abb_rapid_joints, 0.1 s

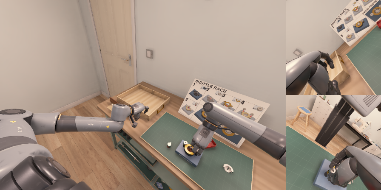R joints 74 33 -76 70 117 -93 -112, 530 -59 878, 0 1 -100, -94 33 0, 12, tips 17 32 123, 25 61 124, 6 60 124, -14 43 56. L joints 8 85 -39 122 4 -33 72, 558 304 927, 34 6 -94, -92 21 -32, 20, tips 17 -21 108, 26 -72 109, 6 -44 75, -13 -40 66. Torso joints 668. Camera 126 44 1440, 71 41 -57, 50 -87 0
T_ROB_R: MoveAbsJ [73.6,32.6,-75.6,70.1,117.4,-92.8,-111.5], vmax, fine, tool0;
T_ROB_R: g_MoveTo 11.7;
T_ROB_R: Set_thumb [17.2,32.1,123.1];
T_ROB_R: Set_index [24.7,60.5,124.5];
T_ROB_R: Set_middle [5.6,60.2,124.1];
T_ROB_R: Set_ring [-13.6,43.2,56.5];
T_ROB_L: MoveAbsJ [8.0,84.5,-39.0,122.2,4.2,-33.5,71.9], vmax, fine, tool0;
T_ROB_L: g_MoveTo 20.3;
T_ROB_L: Set_thumb [17.2,-21.0,107.8];
T_ROB_L: Set_index [26.2,-71.7,108.7];
T_ROB_L: Set_middle [5.6,-43.9,74.5];
T_ROB_L: Set_ring [-13.1,-40.0,66.4];
Set_torso [668.1];

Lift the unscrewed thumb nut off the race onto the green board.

T_ROB_R: MoveAbsJ [74.9,29.3,-76.2,67.4,115.1,-98.3,-118.8], vmax, fine, tool0;
T_ROB_R: g_MoveTo 0.0;
T_ROB_R: Set_thumb [17.3,39.9,121.0];
T_ROB_R: Set_index [24.7,55.2,122.6];
T_ROB_R: Set_middle [5.6,56.1,122.1];
T_ROB_R: Set_ring [-13.5,43.3,56.5];
T_ROB_L: g_MoveTo 20.6;
T_ROB_L: Set_thumb [17.2,-20.5,107.8];
T_ROB_L: Set_index [26.4,-71.7,108.6];
T_ROB_L: Set_middle [5.6,-43.9,74.6];
T_ROB_L: Set_ring [-13.2,-40.3,66.2];
